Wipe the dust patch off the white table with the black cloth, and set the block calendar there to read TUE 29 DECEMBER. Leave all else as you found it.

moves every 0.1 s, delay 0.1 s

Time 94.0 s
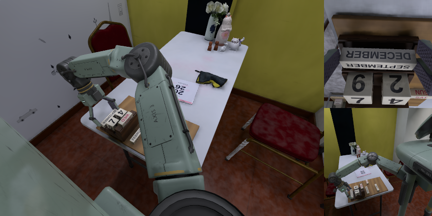C548 R438637360535592480547501588099e493554332 E533549

R501506500499500499500
R501504500498500496500
R499503501495500491500
R498504501493500488500
R498503500495500491500
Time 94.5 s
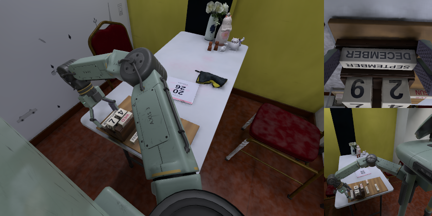C548 R438639360540588476548502588099e488558332 E533549

hold
hold
hold
R500501500500500500512
hold
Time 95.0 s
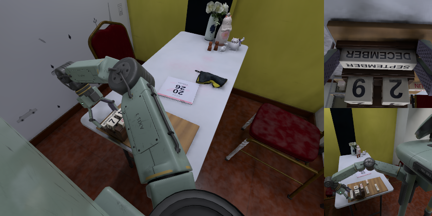C548 R437640360547584472548502588099e482563331 E533549

hold
hold
hold
hold
R500493500
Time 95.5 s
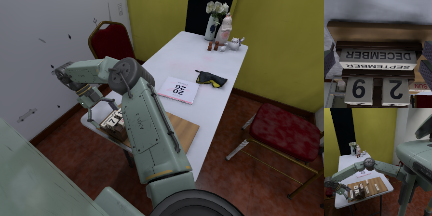C548 R437640360547584472548502588111e482563330 E533549

R500481500
R496468503500500500509
R487461507
R480462510
R479472511
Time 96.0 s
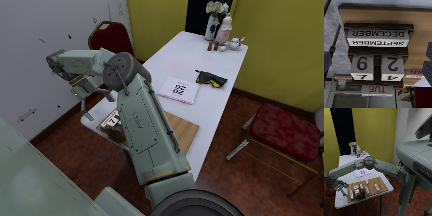C548 R434626362547584472548502588120e480558329 E533549

R485484509
R493494504
hold
hold
hold
